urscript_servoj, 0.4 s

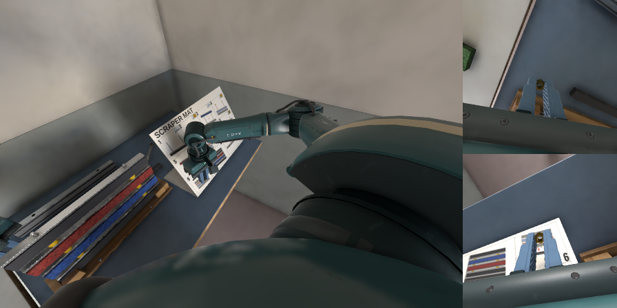R joints 62 49 -81 101 -111 81 -137, 443 -226 93, 1 0 -100, -16 99 0, 12. L joints 70 37 -82 62 -101 77 58, 570 296 89, 1 -1 -100, 55 -83 2, 12. Torso joints 436. Base. Camera 90 -54 606, 53 -46 -71, -66 -75 0
servoj([1.0787, 0.8502, -1.4060, 1.7618, -1.9309, 1.4198, -2.3951]) # right
rq_move(226) # right
servoj([1.2143, 0.6533, -1.4375, 1.0736, -1.7712, 1.3438, 1.0059]) # left
rq_move(227) # left
set_torso([0.436])
set_base([0.000, 0.000, 0.0000])

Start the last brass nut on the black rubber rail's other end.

servoj([1.2322, 0.6709, -1.3466, 1.6832, -1.8374, 1.6009, -2.2965]) # right
rq_move(233) # right
servoj([1.3191, 0.7016, -1.3916, 1.3605, -1.7500, 1.5294, 1.5129]) # left
rq_move(235) # left
set_base([0.000, 0.000, -0.0001])
